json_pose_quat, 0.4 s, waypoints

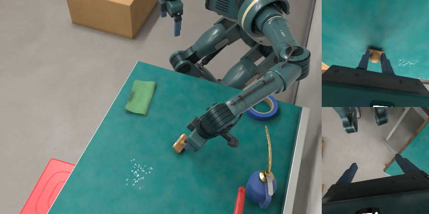R 348 53 126, 0 0 -100, 0 100 0, 110. L 490 524 59, 17 -30 -94, 88 48 1, 31. Camera 809 1017 1014, -24 -55 -80, -92 40 0
{"right": {"position": [0.348, 0.053, 0.126], "rotation": [0.000, 0.000, -1.000, 0.000], "gripper": 0.110}, "left": {"position": [0.490, 0.524, 0.059], "rotation": [0.153, 0.502, 0.847, -0.085], "gripper": 0.031}}

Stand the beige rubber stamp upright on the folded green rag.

{"left": {"position": [0.498, 0.510, 0.111], "rotation": [0.153, 0.501, 0.847, -0.085], "gripper": 0.030}}
